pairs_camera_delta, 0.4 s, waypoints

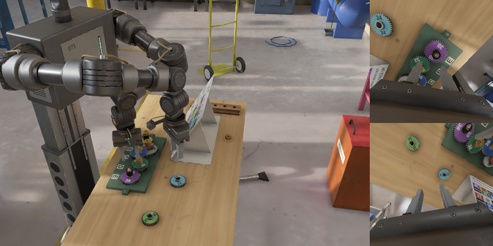R -29 101 1206, 2 83 56, -48 -49 73, 41. L -219 135 1353, 3 83 56, -99 11 -12, 45. Base. Camera 988, -2 -83 -56

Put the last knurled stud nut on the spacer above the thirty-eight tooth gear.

R: position x=+1 y=-1 z=+1 rotation rx=-0.1 ry=+0.0 rz=+0.0 | L: position x=+84 y=-125 z=+30 rotation rx=+0.0 ry=-8.0 rz=-5.3 | base forward=+0 left=+0 turn_left=+0.0
